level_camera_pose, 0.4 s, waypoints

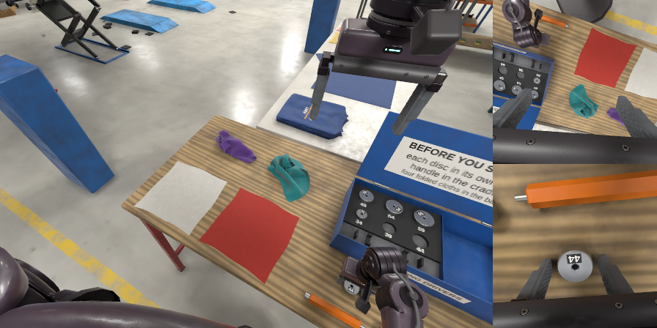R 309 737 167, 0 100 0, -88 0 48, 59. L 164 209 275, 0 100 0, -96 0 30, 110. Base. Head 17 49. Camera 759, 0 75 66, 100 0 0
R577684292500600500412500548059 L541552319500600500404500530110 B500500500 E500500

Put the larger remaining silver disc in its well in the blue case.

R577684292500600500412500548035
